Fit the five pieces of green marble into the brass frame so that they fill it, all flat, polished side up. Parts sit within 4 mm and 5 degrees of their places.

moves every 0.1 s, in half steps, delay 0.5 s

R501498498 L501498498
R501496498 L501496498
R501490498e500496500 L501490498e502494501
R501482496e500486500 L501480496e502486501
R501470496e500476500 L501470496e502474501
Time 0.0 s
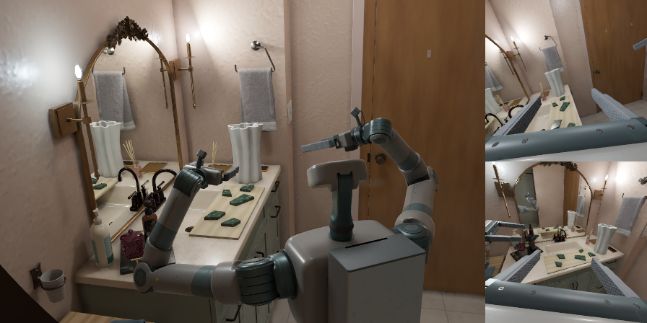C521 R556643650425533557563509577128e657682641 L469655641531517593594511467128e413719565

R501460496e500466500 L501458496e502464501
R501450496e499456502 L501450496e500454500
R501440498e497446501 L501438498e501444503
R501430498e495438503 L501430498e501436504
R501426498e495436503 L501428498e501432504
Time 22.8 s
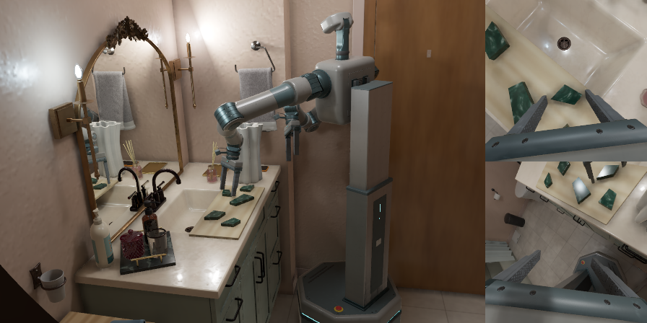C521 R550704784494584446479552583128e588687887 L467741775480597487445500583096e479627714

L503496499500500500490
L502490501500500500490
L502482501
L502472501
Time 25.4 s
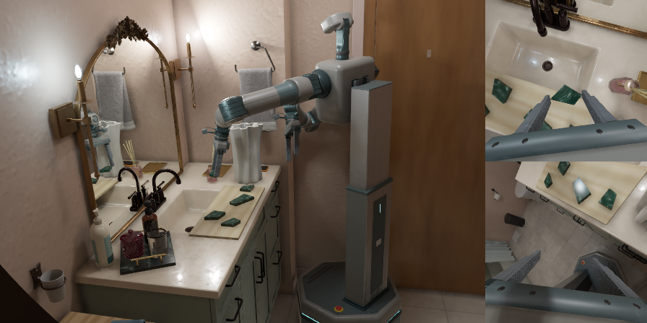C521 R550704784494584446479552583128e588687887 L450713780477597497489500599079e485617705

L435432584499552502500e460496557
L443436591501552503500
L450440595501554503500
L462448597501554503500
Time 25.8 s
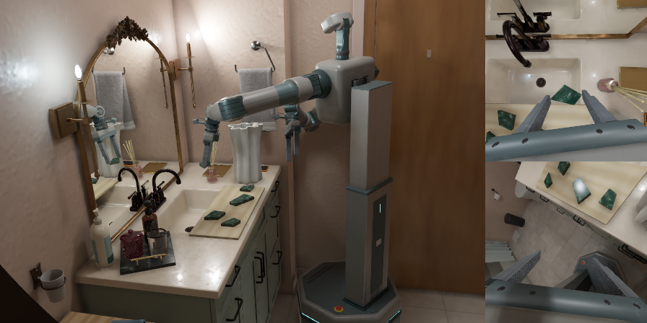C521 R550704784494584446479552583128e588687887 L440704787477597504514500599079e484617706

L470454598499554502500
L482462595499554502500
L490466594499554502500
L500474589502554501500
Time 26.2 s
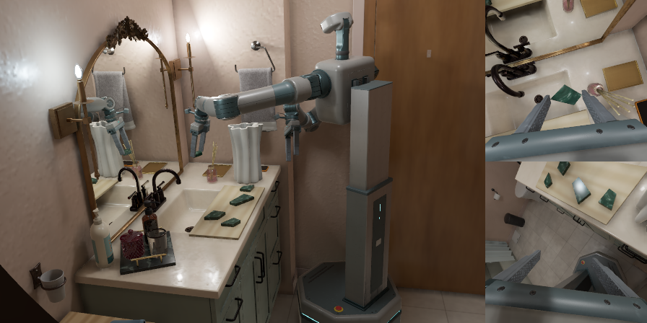C521 R550704784494584446479552583128e588687887 L429694800479597510541500591079e478616714

L507480582502552501500
L513486576502552501500
L516488573502552501500
L521492570502554501500
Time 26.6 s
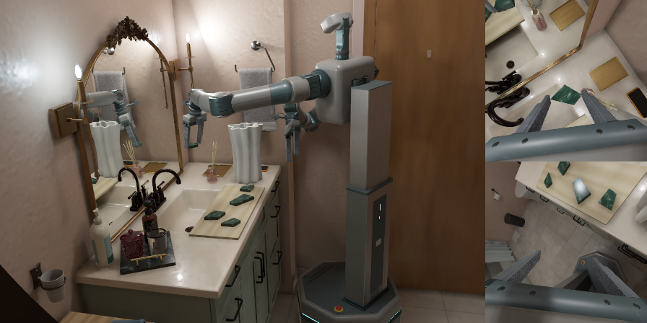C521 R550704784494584446479552583128e588687887 L424688815482597516566500575079e472616725

L525496565500554500500e484500554
L527502559499554502500
L530504556499552502500
L531506552502552501500
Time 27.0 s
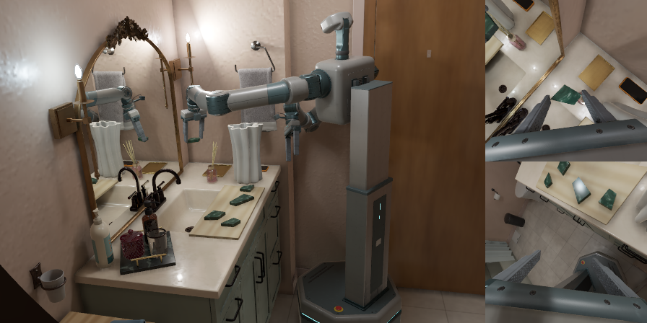C521 R550704784494584446479552583128e588687887 L424685828488597521585500553079e468617735

L534510549502552501500
L536512545502554501500
L536514543500554500500
L537518542500554500500
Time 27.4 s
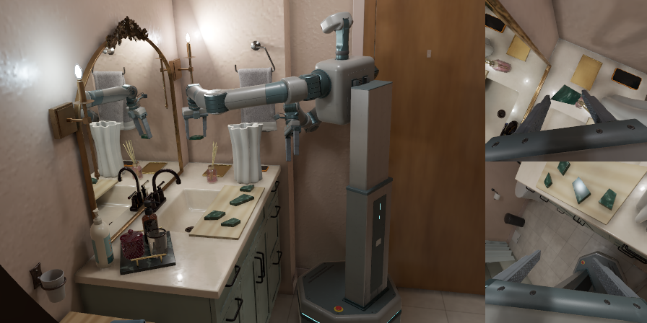C521 R550704784494584446479552583128e588687887 L427685838494597523596500526079e466617743

L539522540500552500500
L539524536500552500500
L539526534500552500500
L541530530500552500500
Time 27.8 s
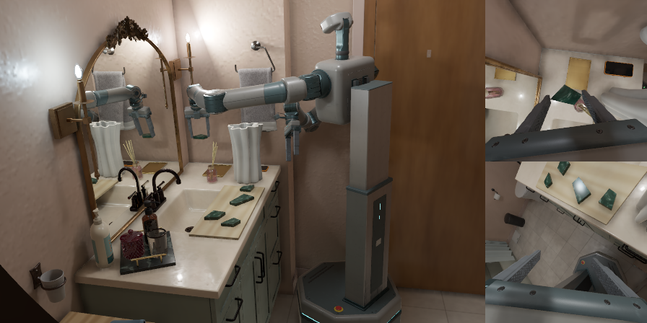C521 R550704784494584446479552583128e588687887 L432687845501597525600500498079e465618749

L541536530500554500500
L542542526500554500500
L542544526500554500500e500520546
L543550524500552500500e502524547
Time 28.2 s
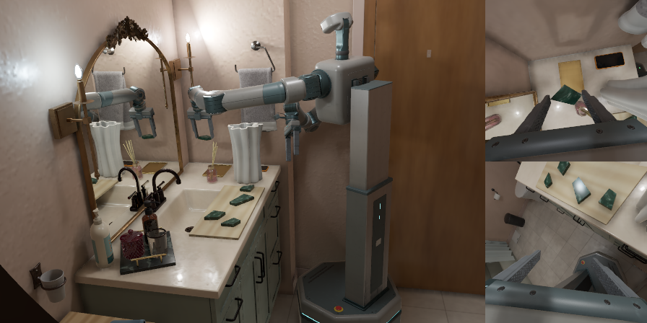C521 R550704784494584446479552583128e588687887 L438691852508597523595500470079e464620756

L543558523502552501500e502526547
L542570520502552501500
L542582520501552503500
L541602517499550502500
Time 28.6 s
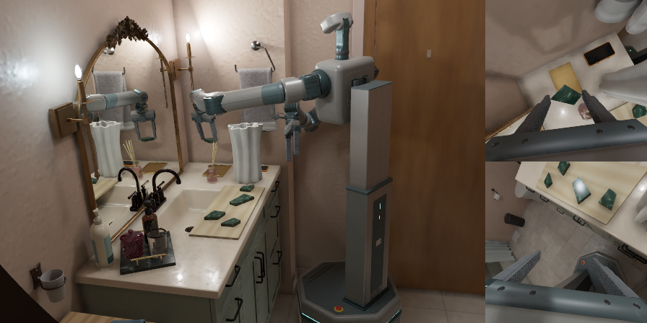C521 R550704784494584446479552583128e588687887 L443697856514597520582499443079e463624762

L539616517499548502500
L532620512500538500500
L523612507500526500500
L514592502500516500500
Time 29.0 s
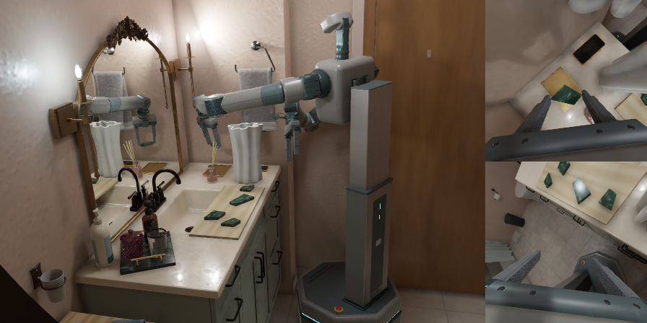C521 R550704784494584446479552583128e588687887 L449707860520597516563500422079e464627769

L508572501
L506548500
L506528500
hold
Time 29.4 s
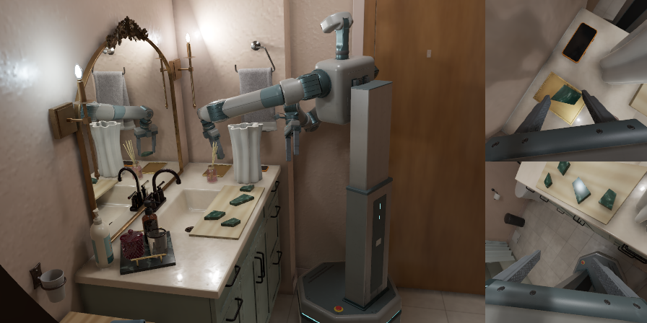C521 R550704784494584446479552583128e588687887 L455725863523597510542500409079e465636777

hold
L502498501
hold
hold
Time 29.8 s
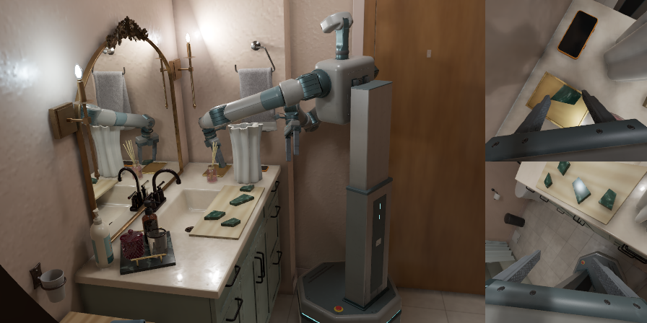C521 R550704784494584446479552583128e588687887 L456736863523597509538499407079e467643781

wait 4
L503500499
L503504499
L501508498501500503500
L501510498
L501512498
L503512499
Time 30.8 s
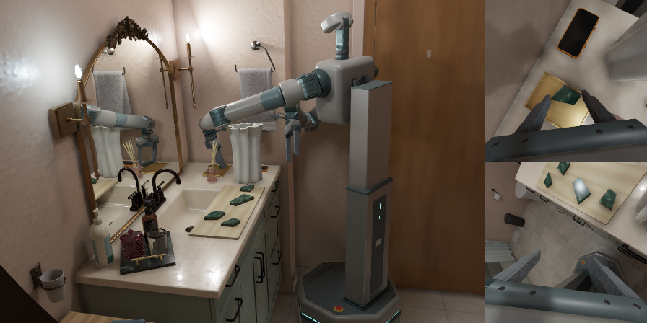C521 R550704784494584446479552583128e588687887 L456738863523597509538499407079e468644781

L502510501
L504510501
L504508499
L504506499
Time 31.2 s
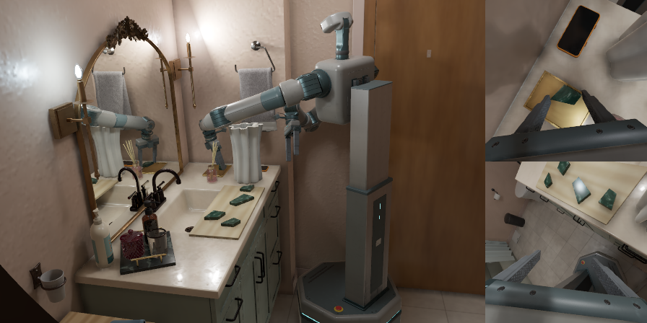C521 R550704784494584446479552583128e588687887 L455739863522597509538500407079e468644781

L505504497
L504504499
L504504499500500500510
L504502499500500500506
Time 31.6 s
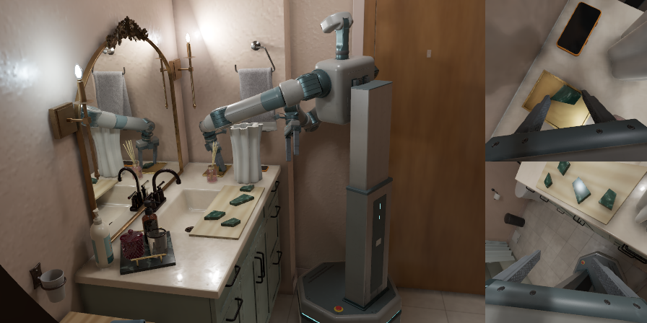C521 R550704784494584446479552583128e588687887 L455742863522597509538500407079e469646782

hold
hold
hold
L502498501
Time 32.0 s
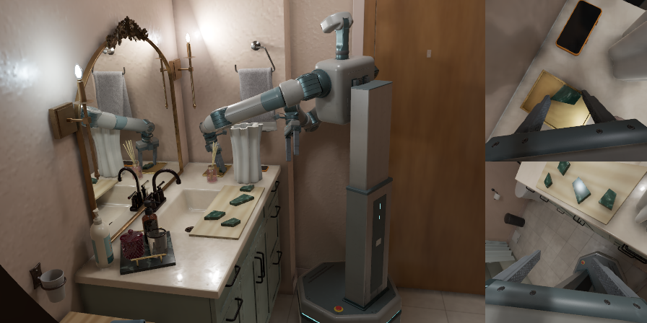C521 R550704784494584446479552583128e588687887 L456743863522597509538500407088e469646782

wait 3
L504492499
L504484499
L503474499
L503464499
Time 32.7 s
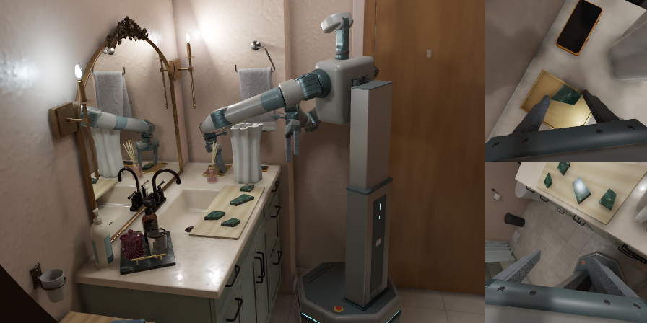C521 R550704784494584446479552583128e588687887 L456744863522597509538500407085e469647782

L503448499
L503430499
L501402498501498503500
L497376495501496503500e481438475
L495358490503492505500e480430464
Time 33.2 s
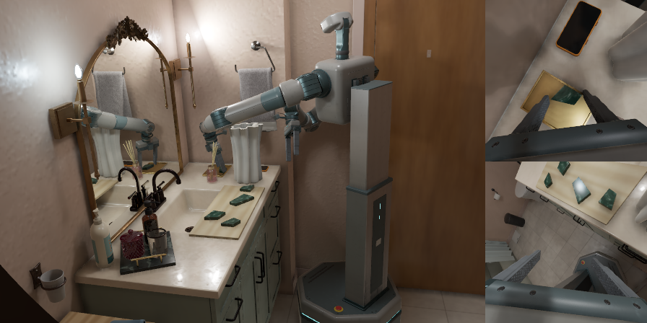C521 R550704784494584446479552583128e588687887 L456742863522597509538500407085e469646781

L492350487503488505500e483424456
L488350479506484508500
L483350475507478511500
L478354465510472514500
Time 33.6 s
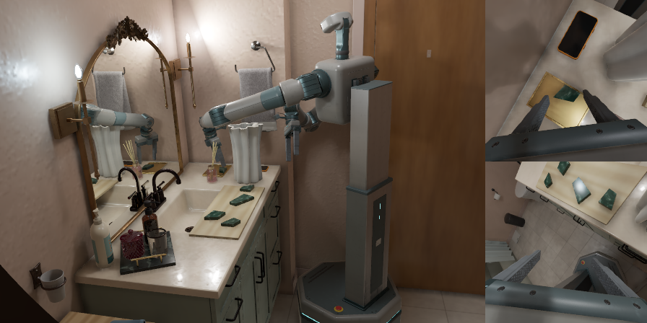C521 R550704784494584446479552583128e588687887 L456733863522597510538501407085e467641779

L472360457513466517500
L467374447515462520500
L464388442517460520500
L464404438518458521500
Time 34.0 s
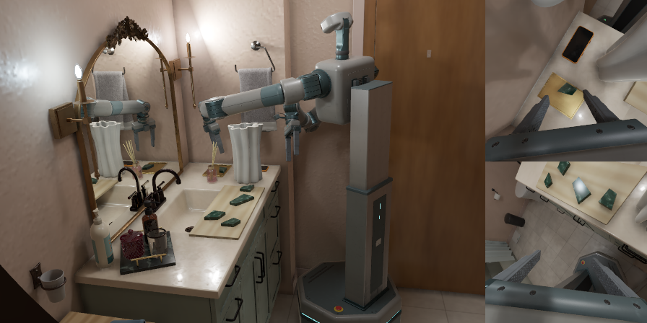C521 R550704784494584446479552583128e588687887 L454711861518598513543504410085e464630771

L465420432518456523500
L467434428518456523500
L469446422518456523500
L470458417518456523500
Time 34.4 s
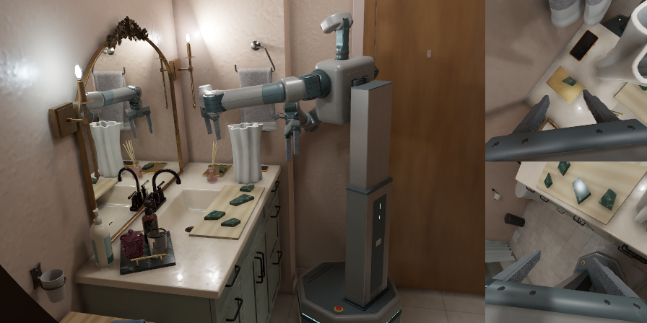C521 R550704784494584446479552583128e588687887 L449689855507598521557514419085e463620758

L470466410518456523500
L473474403517456520500
L474482395517454520500
L477490385515454518500
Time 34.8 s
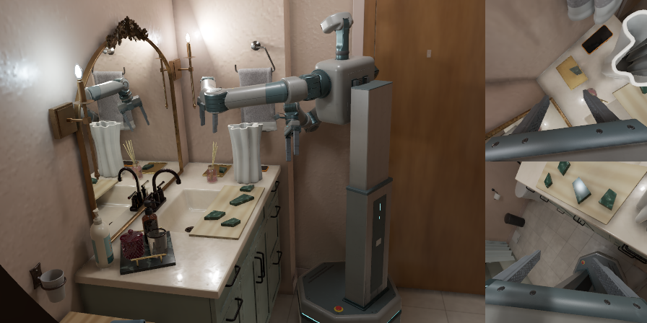C521 R550704784494584446479552583128e588687887 L442675843486594531573530438085e468615737

L478500373514452515500
L483508364511450512500
L487516355509450511500
L492524350506450508500
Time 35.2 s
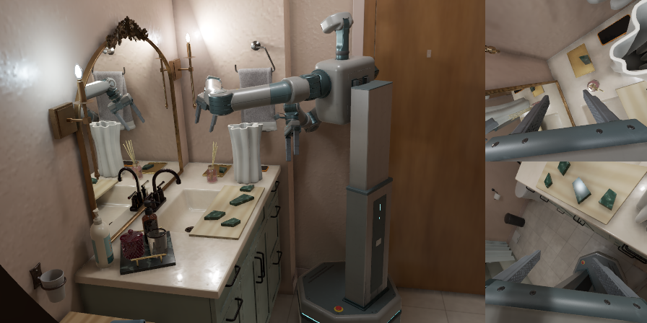C521 R550704784494584446479552583128e588687887 L437670829468588534580544460085e474614721

L497530348504452506497
L506536348503454503500e575488419
L510538348502456501500e577488424
L516544347501456496500e577490431
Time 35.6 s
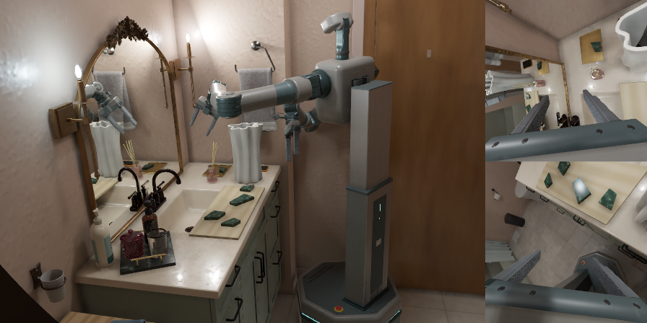C521 R550704784494584446479552583128e588687887 L433670809452583530583553486085e485613705

L522546349501458492497e575488438
L530550352499458489500
L535554356500458487500
L540556357499460483500
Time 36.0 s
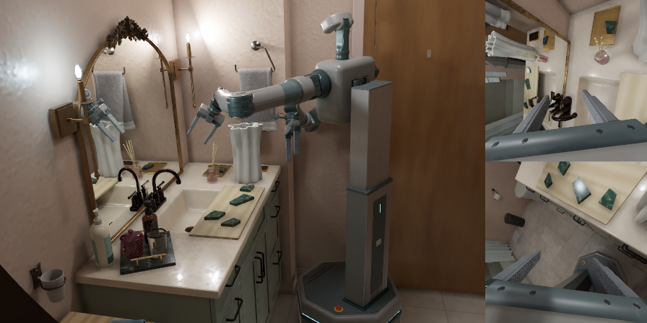C521 R550704784494584446479552583128e588687887 L432675786443580519582556509082e497611691

L546560359500460481496
L552562361501460477500e565488462
L557564365504460476500
L564566369504460474500
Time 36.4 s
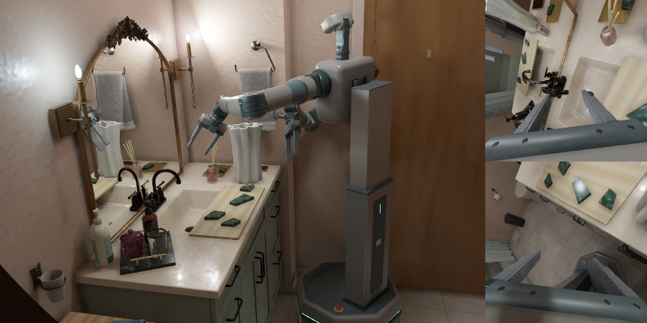C521 R550703784494584446479552583128e588687887 L435681765443582508580553526079e506609684

L569568373507462473500
L575570379509462471500e551488479
L578574383510462470500e549488478
L582576390512462468500e541498484
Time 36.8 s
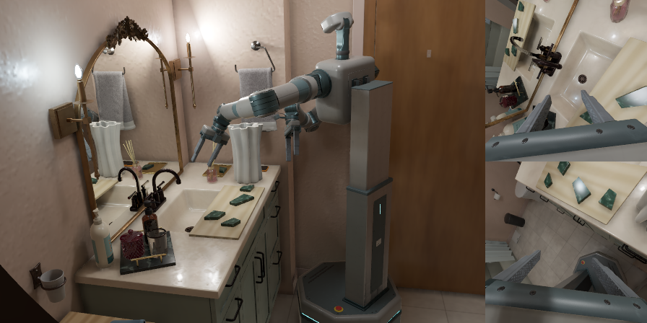C521 R550704784494584446479552583128e588687887 L441691743451587496578546543075e517606677

L585580395515462467500e533498488
L589586403515462467500e527502490
L586588410516464470500e517508493
L577588426515468473500e506516496
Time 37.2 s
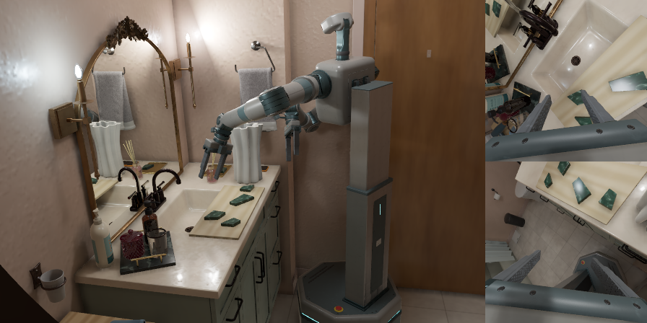C521 R550704784494584446479552583128e588687887 L452704721468594490572531563075e528603671

L565584441513474479500e501522498
L549572459509482486500
L533560475505488491500
L519540487502494494500
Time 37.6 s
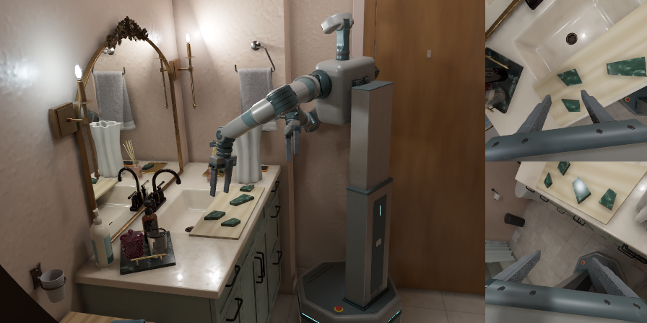C521 R550704784494584446479552583128e588687887 L463715706484598492563516576075e533603670

L510526495
hold
hold
L504500499
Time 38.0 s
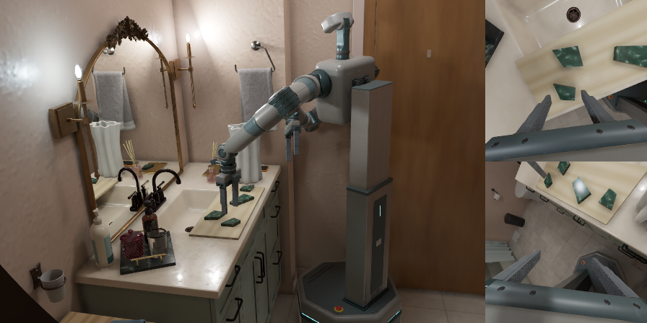C521 R550704784494584446479552583128e588687888 L474729696498600499551502586075e534606669

hold
hold
hold
L504510499
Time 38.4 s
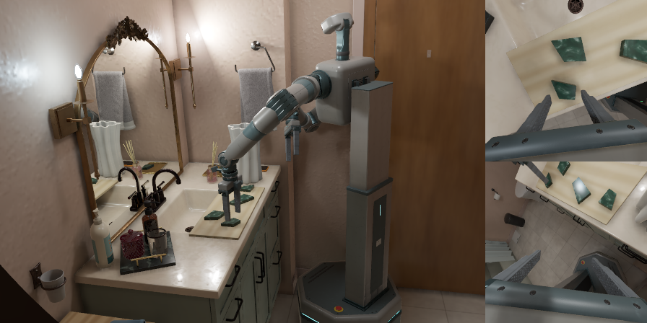C521 R550704784494584446479552583128e588687888 L476735694500600500549500587075e532608670

L504524499
L504532499
L504534499
Re499500497 L503528499501500503500e488518504
L504520499e493516502
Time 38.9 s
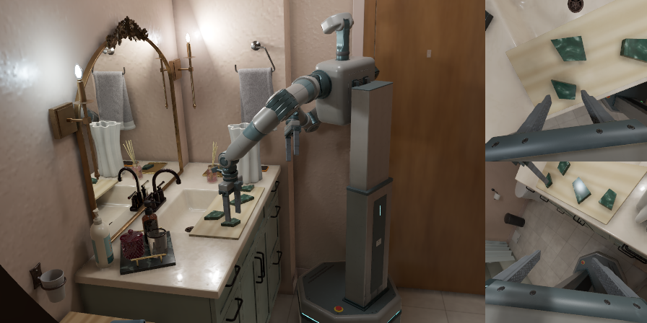C521 R550704784494584446479552583128e588687888 L476735694500600500549500587075e532608670

L504512501e496516501
L504506501
L504502501500500500500
L502500501
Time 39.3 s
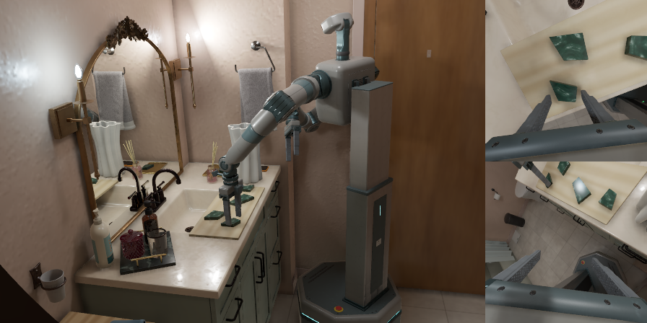C521 R550704784494584446479552583128e588687888 L476740694500600500549500587075e529609671

hold
L502498501500500500460
L502498501500500500460
L504496501500500500460
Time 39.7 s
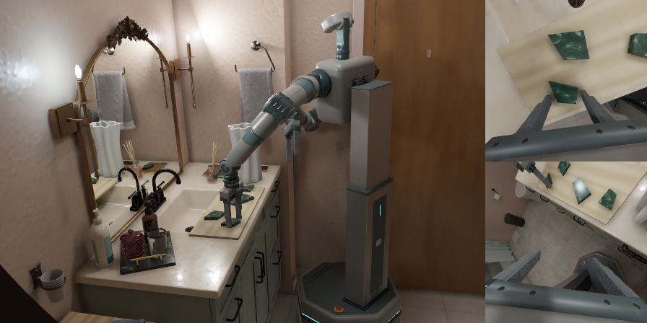C521 R550704784494584446479552583128e588687888 L476742694500600500549500587075e529611671

L504496501500500500490
L504496501500500500490
L503492499500500500490
L503486499
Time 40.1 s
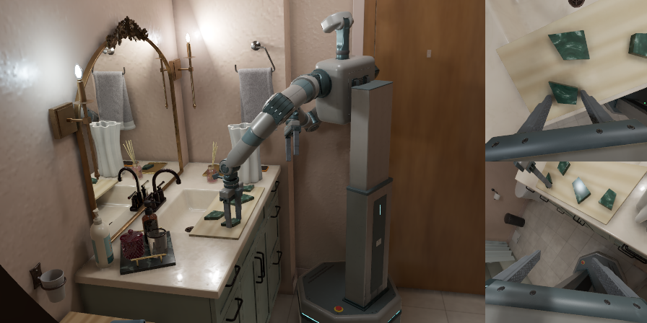C521 R550704784494584446479552583128e588687888 L476743694500600500549500587058e528611671

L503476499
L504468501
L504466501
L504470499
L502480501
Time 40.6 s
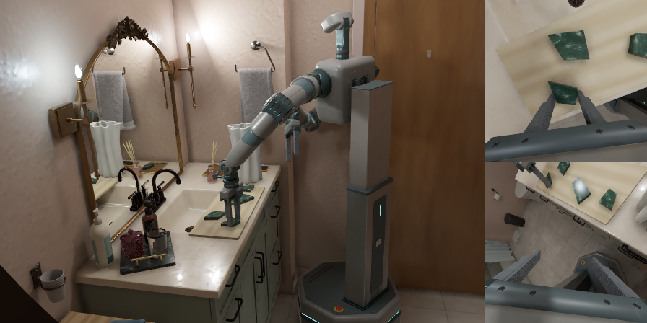C521 R550704784494584446479552583128e588687888 L476742694500600500549500587056e529611671

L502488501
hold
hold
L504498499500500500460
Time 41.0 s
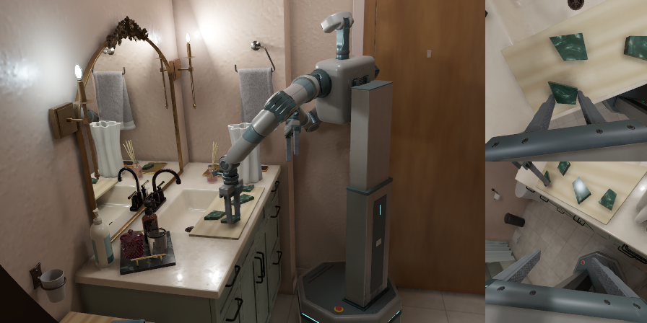C521 R550704784494584446479552583128e588687888 L476738694500600500549500587057e530609670

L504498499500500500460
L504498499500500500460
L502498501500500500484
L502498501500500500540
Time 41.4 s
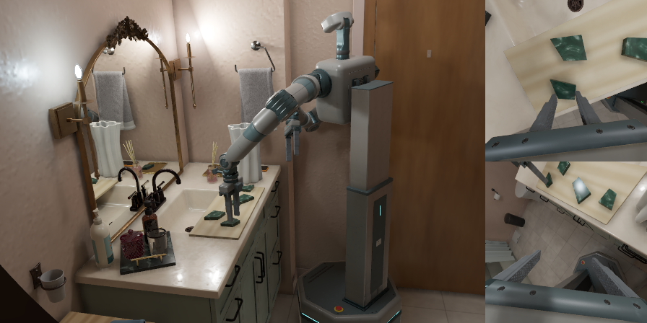C521 R550704784494584446479552583128e588687888 L476736694500600500549500587046e531608670

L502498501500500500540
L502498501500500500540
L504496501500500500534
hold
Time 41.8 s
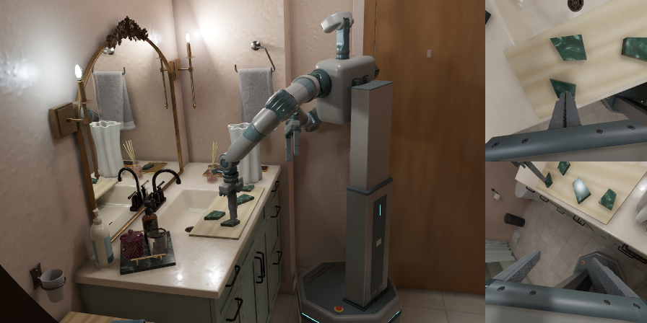C521 R550704784494584446479552583128e588687888 L476736694500600500549500587000e531608670

hold
L503498499
L503498499
hold
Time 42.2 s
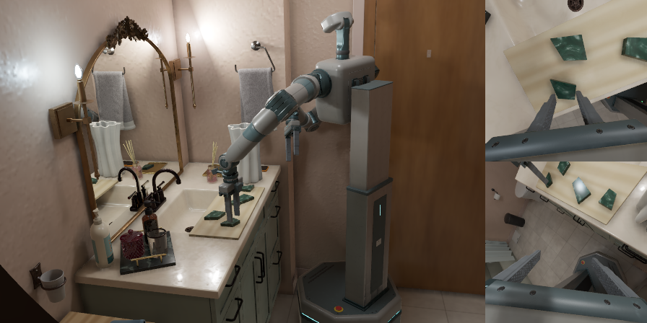C521 R550704784494584446479552583128e588687888 L476737694500600500549500587066e531608670

hold
hold
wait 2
L502504501499500502500
L499512502
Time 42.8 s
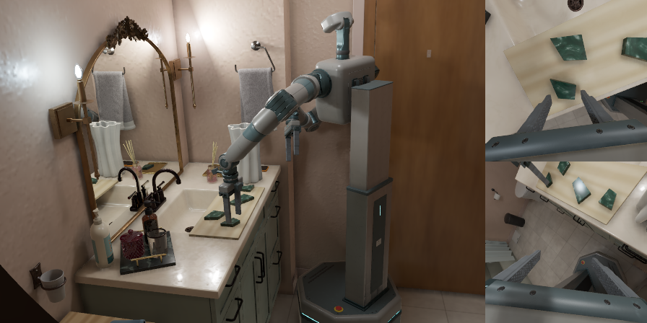C521 R550704784494584446479552583128e588687888 L476736694501600500549500587074e531608670

L499522502
L499526502
L500524500
L503520499
L502512501
L504506501
hold
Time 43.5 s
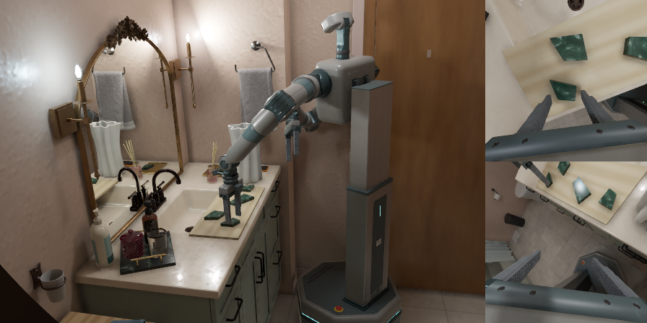C521 R550704784494584446479552583128e588687888 L476739694500600500549500587074e530609670

hold
hold
L502498501500500500460
L502498501500500500460
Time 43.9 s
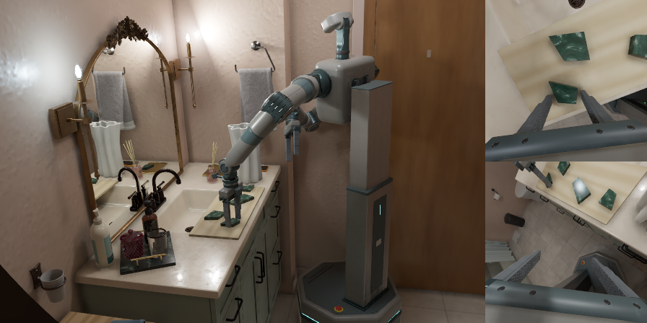C521 R550704784494584446479552583128e588687888 L476742694500600500549500587074e527610671

L502498501500500500460
L504498501500500500490
L504494501500500500490
L504490501500500500490
L503482499
L503472499e517494493
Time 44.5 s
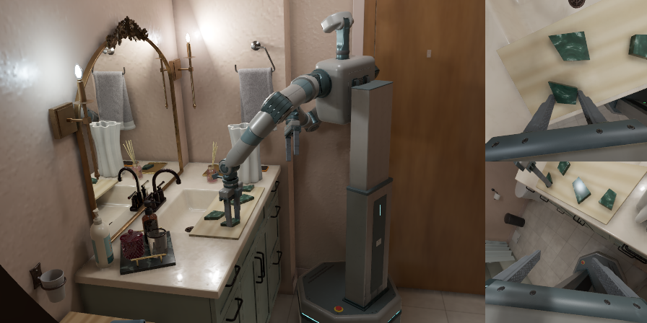C521 R550704784494584446479552583128e588687888 L476742694500600500549500587056e527610671

L504468499
L504466501
L504474501
hold
hold
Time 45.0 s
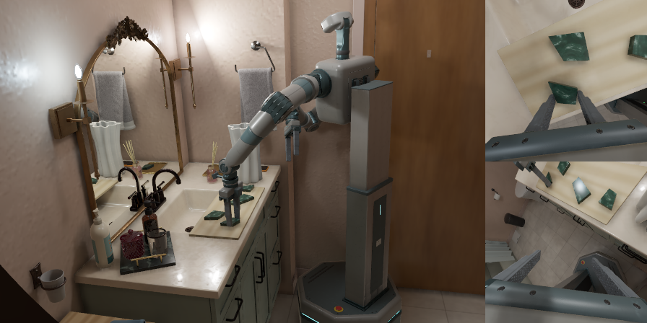C521 R550704784494584446479552583128e588687888 L476742694500600500549500587056e527610671

hold
L503496499
hold
hold
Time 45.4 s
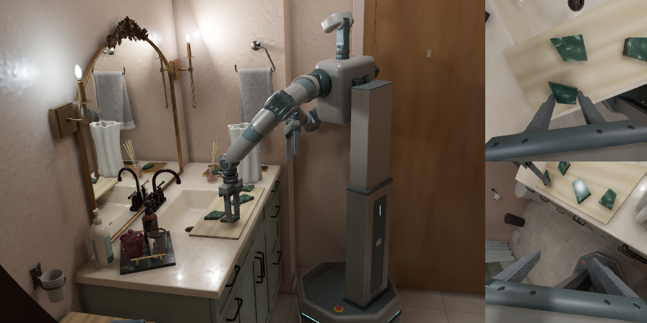C521 R550704784494584446479552583128e588687888 L476737694500600500549500587056e530608670

L500484506
L498472514499498502500
L488456536499494502500
L479446558499490502500e490492505
L466440586500488500500e473498510
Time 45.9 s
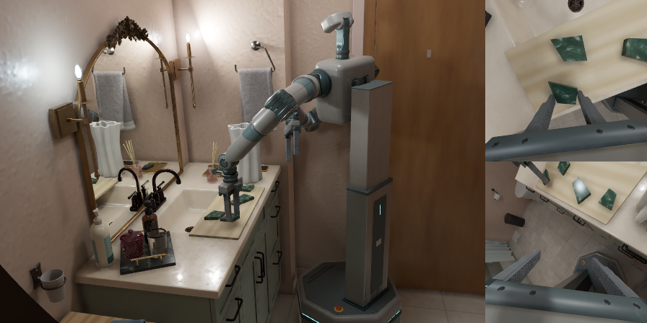C521 R550704784494584446479552583128e588687888 L476736694500600500549500587056e531608670

L455438605500490500500e453506520
L446440619e439508526
L442444626500502500500e426510535
L441446630502508501500e422516540
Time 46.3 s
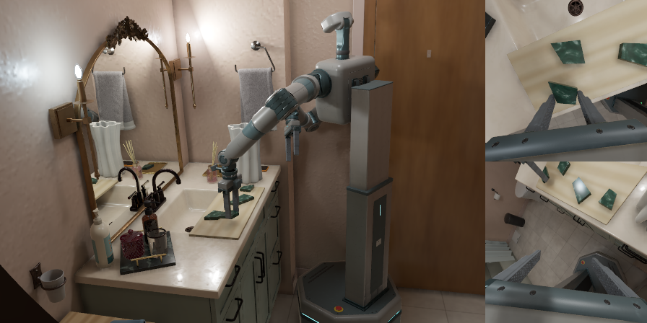C521 R550704784494584446479552583128e588687888 L475732697499600500547501588056e531607670

L439450629502514501500e415518546
L439454629502520501500e411524553
L436456631500524500500
L436456633500528500500
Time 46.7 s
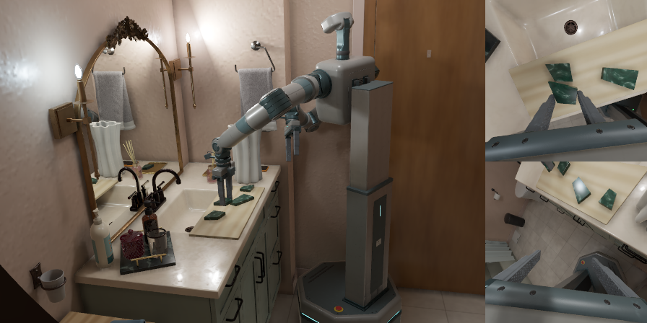C521 R550703784494584446479552583128e588687888 L466722715500600499543501590056e523607673

L436458633500532500500
L437460633501534503500
L437460633501536503500
L440462632501536503500
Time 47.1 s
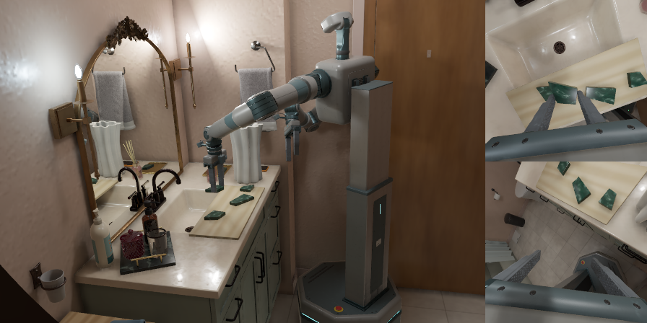C521 R550703784494584446479552583128e588686888 L456715735500600500551500586056e510610681

L441462634500538500500
L443464635500538500500
L444464638500538500500
L446466638501536503500
